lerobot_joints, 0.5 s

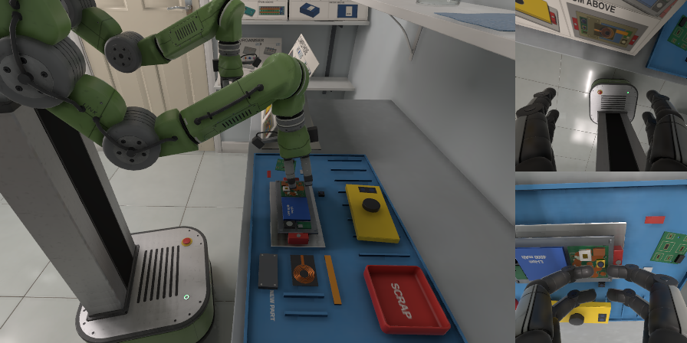R joints -2 -12 36 90 130 129 57, 493 -198 53, 20 -5 -98, 22 98 0, 15, tips 18 -16 130, 18 15 129, -18 15 129, -18 -15 129. L joints -15 -44 81 80 111 158 -144, 372 122 125, 0 0 -100, 0 -100 0, 126, tips 18 74 147, 18 -74 147, -18 -74 147, -18 74 147. Torso joints 662. Base. Camera 288 -692 465, 16 79 -59, 98 -20 0
{"right_j1.pos": -1.7, "right_j2.pos": -11.6, "right_j3.pos": 35.9, "right_j4.pos": 90.3, "right_j5.pos": 130.5, "right_j6.pos": 129.1, "right_j7.pos": 56.9, "right_grip.pos": 12, "right_thumb_x.pos": 18.2, "right_thumb_y.pos": -16.5, "right_thumb_z.pos": 129.8, "right_index_x.pos": 18.4, "right_index_y.pos": 15.0, "right_index_z.pos": 129.1, "right_middle_x.pos": -18.4, "right_middle_y.pos": 15.0, "right_middle_z.pos": 129.2, "right_ring_x.pos": -18.4, "right_ring_y.pos": -14.8, "right_ring_z.pos": 129.2, "left_j1.pos": -14.6, "left_j2.pos": -44.4, "left_j3.pos": 80.9, "left_j4.pos": 79.8, "left_j5.pos": 111.4, "left_j6.pos": 157.7, "left_j7.pos": -144.0, "left_grip.pos": 100, "left_thumb_x.pos": 18.4, "left_thumb_y.pos": 74.0, "left_thumb_z.pos": 146.6, "left_index_x.pos": 18.4, "left_index_y.pos": -74.1, "left_index_z.pos": 146.5, "left_middle_x.pos": -18.4, "left_middle_y.pos": -74.1, "left_middle_z.pos": 146.5, "left_ring_x.pos": -18.4, "left_ring_y.pos": 74.1, "left_ring_z.pos": 146.5, "t1.pos": 661.7, "forward.pos": 0.0, "left.pos": 0.0, "turn_left.pos": 0.0}

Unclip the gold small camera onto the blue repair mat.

{"right_j1.pos": -1.7, "right_j2.pos": -11.3, "right_j3.pos": 34.4, "right_j4.pos": 90.2, "right_j5.pos": 131.8, "right_j6.pos": 127.0, "right_j7.pos": 58.3, "right_grip.pos": 12, "right_thumb_x.pos": 18.4, "right_thumb_y.pos": -15.6, "right_thumb_z.pos": 130.1, "right_index_x.pos": 18.4, "right_index_y.pos": 15.6, "right_index_z.pos": 130.3, "right_middle_x.pos": -18.4, "right_middle_y.pos": 15.7, "right_middle_z.pos": 130.4, "right_ring_x.pos": -18.4, "right_ring_y.pos": -16.4, "right_ring_z.pos": 130.4, "left_j1.pos": -14.6, "left_j2.pos": -44.4, "left_j3.pos": 80.9, "left_j4.pos": 79.8, "left_j5.pos": 111.4, "left_j6.pos": 157.7, "left_j7.pos": -144.0, "left_grip.pos": 100, "left_thumb_x.pos": 18.4, "left_thumb_y.pos": 74.0, "left_thumb_z.pos": 146.6, "left_index_x.pos": 18.4, "left_index_y.pos": -74.1, "left_index_z.pos": 146.5, "left_middle_x.pos": -18.4, "left_middle_y.pos": -74.1, "left_middle_z.pos": 146.5, "left_ring_x.pos": -18.4, "left_ring_y.pos": 74.1, "left_ring_z.pos": 146.5, "t1.pos": 661.7, "forward.pos": 0.1, "left.pos": 0.0, "turn_left.pos": 0.0}
